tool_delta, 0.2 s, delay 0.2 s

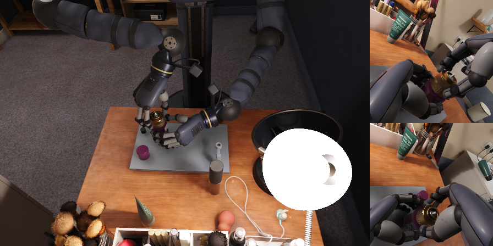R -115 560 472, 0 100 0, -68 0 -74, 47, tips 15 15 124, 24 78 126, 6 77 125, -10 41 59, -22 41 52. L -113 603 472, -92 22 33, 33 0 94, 46, tips 16 -15 125, 21 -76 125, 5 -76 125, -12 -76 122, -27 -71 109. Camera 674, -4 78 62, 100 5 0

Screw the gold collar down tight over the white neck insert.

R499500500500500401501t500499500i500500500m501501500r500499506l501498505 L500500500500500500485t501467492i499518496m500510497r500505499l500500500
